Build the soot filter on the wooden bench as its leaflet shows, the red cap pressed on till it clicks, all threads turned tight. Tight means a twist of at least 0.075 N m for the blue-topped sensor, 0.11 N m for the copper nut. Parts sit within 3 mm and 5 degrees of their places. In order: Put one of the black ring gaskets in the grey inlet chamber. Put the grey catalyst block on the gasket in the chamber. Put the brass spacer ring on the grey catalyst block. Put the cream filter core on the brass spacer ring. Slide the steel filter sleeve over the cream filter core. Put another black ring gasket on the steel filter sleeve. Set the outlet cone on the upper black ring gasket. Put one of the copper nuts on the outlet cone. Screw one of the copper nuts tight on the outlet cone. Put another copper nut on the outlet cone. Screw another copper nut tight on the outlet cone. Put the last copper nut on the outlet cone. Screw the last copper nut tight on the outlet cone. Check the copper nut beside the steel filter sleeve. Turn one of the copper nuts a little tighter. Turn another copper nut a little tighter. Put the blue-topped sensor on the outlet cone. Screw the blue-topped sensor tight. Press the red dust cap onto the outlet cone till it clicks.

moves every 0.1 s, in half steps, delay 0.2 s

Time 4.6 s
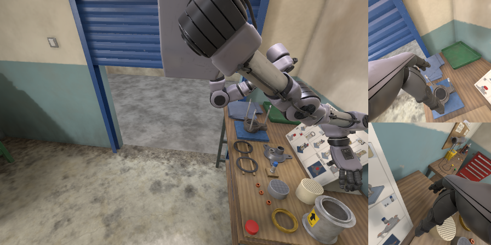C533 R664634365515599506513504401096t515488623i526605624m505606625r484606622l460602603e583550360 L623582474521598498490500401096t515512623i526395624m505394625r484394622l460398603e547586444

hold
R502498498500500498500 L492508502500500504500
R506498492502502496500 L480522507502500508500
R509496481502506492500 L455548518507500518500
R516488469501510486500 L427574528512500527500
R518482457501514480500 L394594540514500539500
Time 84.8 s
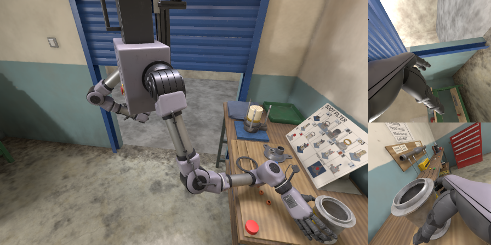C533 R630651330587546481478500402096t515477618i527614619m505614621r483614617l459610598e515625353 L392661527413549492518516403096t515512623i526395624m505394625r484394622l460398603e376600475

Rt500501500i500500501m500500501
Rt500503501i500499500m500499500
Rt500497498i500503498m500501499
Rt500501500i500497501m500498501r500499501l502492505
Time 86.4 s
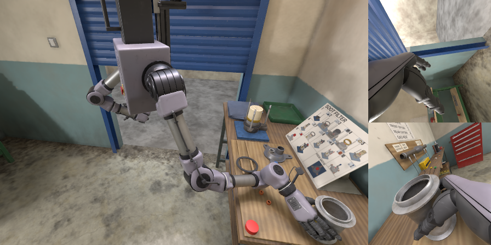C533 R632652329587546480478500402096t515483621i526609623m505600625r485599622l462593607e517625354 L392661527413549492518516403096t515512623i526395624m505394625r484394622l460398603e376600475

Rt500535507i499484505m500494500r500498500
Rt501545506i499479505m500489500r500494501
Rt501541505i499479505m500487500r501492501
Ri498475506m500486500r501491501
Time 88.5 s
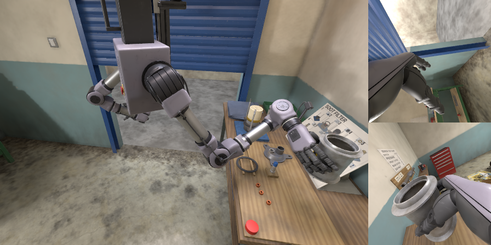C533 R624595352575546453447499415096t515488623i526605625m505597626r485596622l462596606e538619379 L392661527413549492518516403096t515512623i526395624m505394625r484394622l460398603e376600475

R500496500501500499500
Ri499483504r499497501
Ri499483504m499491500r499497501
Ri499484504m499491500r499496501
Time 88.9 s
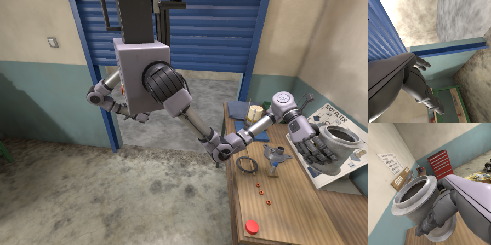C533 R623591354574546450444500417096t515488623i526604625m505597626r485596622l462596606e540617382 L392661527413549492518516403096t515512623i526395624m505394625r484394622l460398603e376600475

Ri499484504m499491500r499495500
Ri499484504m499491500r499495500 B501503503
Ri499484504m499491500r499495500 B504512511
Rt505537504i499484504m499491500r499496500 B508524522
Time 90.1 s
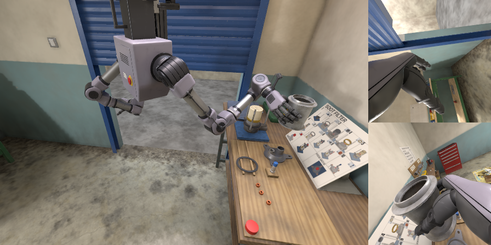C533 R630590431583545468464500407096t516489623i526604625m505597626r485596622l462596606e542617445 L365661548417549473539516410096t515512623i526395624m505394625r484394622l460398603e360600495

Ri500485504m499490500r499495501 B513541537
Ri500485504m499490500r499494501 B510530527
R504496494i500485504m499490500r499494500 B506517516
Ri500485504m499490500r499494500
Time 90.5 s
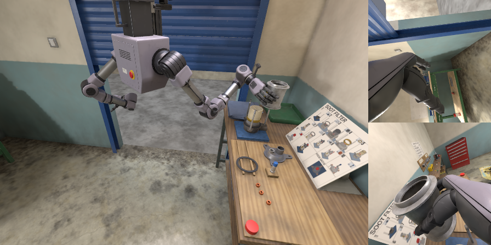C533 R626591474586546478475500403096t515489623i526604625m505597626r485596622l462596606e538617473 L348661557421549463550516415096t515512623i526395624m505394625r484394622l460398603e351600502

Ri500485504m499490500r499494500
Ri500485504m499490500r499495501
Ri500485504m499490500r499495501
Rt504535504i500485504m499490500r499494501
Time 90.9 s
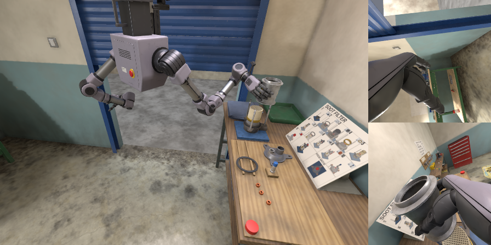C533 R625590479587545480477500403096t515489623i526605625m505597626r485596622l462596606e538617475 L347661557422549461552516416096t515512623i526395624m505394625r484394622l460398603e350600503

Ri500485504m499490500r499494501
Ri500485504m499490500r499494501
Ri500485504m499490500r499494501
Ri500485504m499490500r499494500
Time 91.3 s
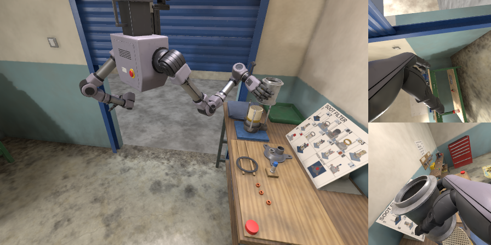C533 R625591479587545480477500403096t515489623i526605625m505597626r485596622l462596606e538617475 L347661557422549461552516416096t515512623i526395624m505394625r484394622l460398603e350600503

Ri500485504m499490500r499495500
R499498503i500485504m499490500r499494500
R490506516i500485504m499490500r499493501
R478516533i500485504m499490500r499493501
R468532546i501485504m499490500r499494501
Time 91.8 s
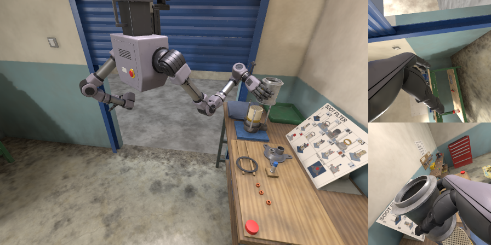C533 R625591479587545480477500403096t515489623i526605625m505597626r485596622l462596606e537617476 L347661557422549461552516416096t515512623i526395624m505394625r484394622l460398603e350600503

R467544548500498500500i501486503m499490500r499494501
R480548532i501486503m499490500r499494501
R493544512i501485504m499490500r499494501
R501524502i501484504m499490500r498495500
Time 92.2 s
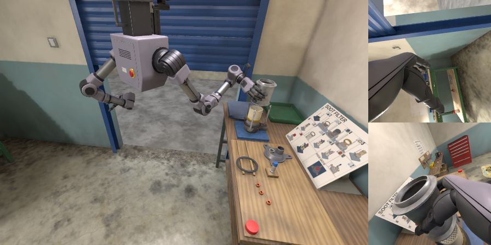C533 R619598488587545481478500402096t515489623i526606624m505597626r485596622l462596606e528621482 L346661557422549461552516416096t515512623i526395624m505394625r484394622l460398603e350600503

R500508500i501485504m499490500r498495500
Ri501486503m499489500r498494501
R500498500t504534504i501486503m499489500r499493501
R502500499t504533504i501486504m499488500r499492501
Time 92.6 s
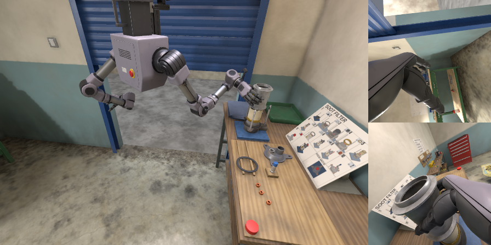C533 R618603489587545481478500402096t515490623i526604625m505598626r485597622l462596606e527622481 L347661557422549461552516416096t515512623i526395624m505394625r484394622l460398603e350600503

R500516500498500496500i501487503m499487500r499492501
R498534501497500493500i501487503m499487500r499492501
R496548500497500493500i501486504m499487500r498493501
R497548499i501487503m499487500r498493501
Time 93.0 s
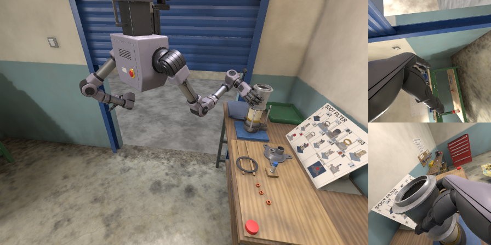C533 R618606489588544480478500402095t516491624i526604625m505599626r485597622l462596606e525623480 L347661557422549461552516416096t515512623i526395624m505394625r484394622l460398603e350600503

R500546500t502532504i501487504m499487500r498493501
R501546502i501486504m499487500r498493501
R500544500i501487504m499487500r498493501
R500540500t503531504i501485504m499487500r498493501
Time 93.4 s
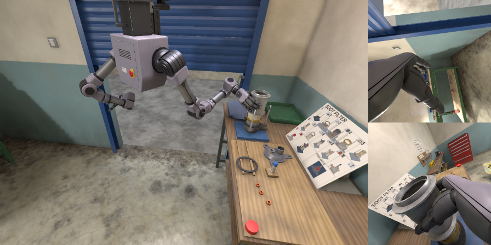C533 R618615489589541480478499402096t516491624i526604625m505599626r485598622l462596606e522625478 L347661557422549461552516416096t515512623i526395624m505394625r484394622l460398603e350600503

R500528500i501487503m499487500r498493501
R500508500i501487503m499487500r498493501
Ri502488503m499487500r498493501
Ri502489503m499486500r498493501
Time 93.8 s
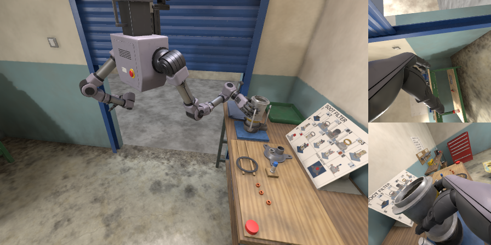C533 R618623489589541480478499402094t515491624i526603625m505599626r485597623l462596606e520626477 L346661557422549461552516416096t515512623i526395624m505394625r484394622l460398603e350600503

Ri502489503m499486500r498493501
Ri502488503m499486500r498494501
Ri502487503m499487499r498494501
R500494500i502488503m499487500r498494501
Ri502489503m499487500r498494501
Rt504530504i502489503m499486500r498494501
Ri502488503m499486500r498494501
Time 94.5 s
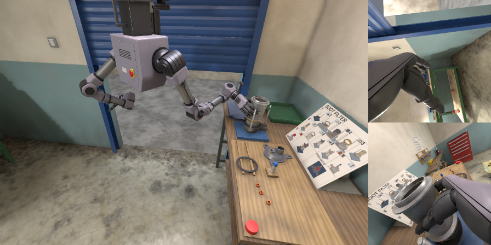C533 R618623489589542480478499402094t515491624i526603625m505599627r485597623l462596606e520626477 L347661557422549461552516416096t515512623i526395624m505394625r484394622l460398603e350600503

Ri502488503m499487500r498495500
R503500501i502488503m499487500r498495500
R503504501i502489503m499487500r498494500
R501506502i502489503m499486500r498493501
R500508500i502488503m499486499r498493501
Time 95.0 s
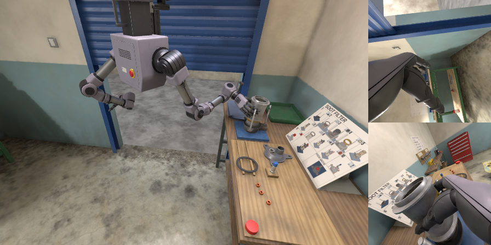C533 R618624489589542480478499402095t516491624i526604625m505599627r485597623l462596606e520626477 L347661557422549461552516416096t515512623i526395624m505394625r484394622l460398603e350600503

R500510500i502488503m499486499r498493501
R500510500i502488503m499486500r498494501
R500508500i502489503m499487500r498494501
R500508500i502489503m499486500r498494501
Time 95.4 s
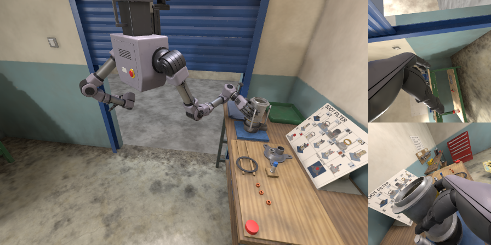C533 R618626489589541480478499402094t516491624i526603625m505598627r485597623l462596606e520626477 L347661557422549461552516416096t515512623i526395624m505394625r484394622l460398603e350600503

R500508500t502529504i502488503m499486500r498494501
R500510500i503488503m499486499r498494501
R500510500i503488503m499486500r498495501
R500510500i503489503m499486500r498495500
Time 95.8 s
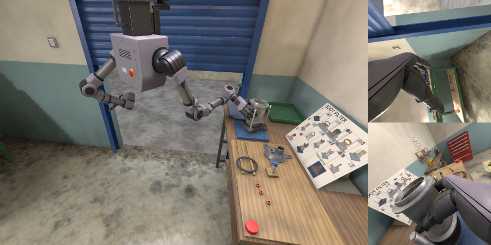C533 R618628489589541480478499402095t515491624i526603625m505598627r485597623l462596606e520626477 L347661557422549461552516416096t515512623i526395624m505394625r484394622l460398603e350600503

R502508499i503489503m499486500r498495500
R502508499i503489503m499486500r498494501
R502508499i503488503m499486500r498494501
R500510500i503488503m499486500r498494501
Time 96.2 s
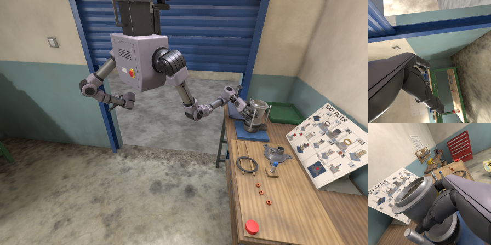C533 R618630489589541480478499402095t515491624i526604625m505598627r485597623l462596606e519627476 L346661557422549461552516416096t515512623i526395624m505394625r484394622l460398603e350600503

R501508502i503489503m499486500r497495500
R501508502i503489503m499486500r497494501
R502508499i503489503m499486500r497494501
R502510499i503488503m499486499r497494501
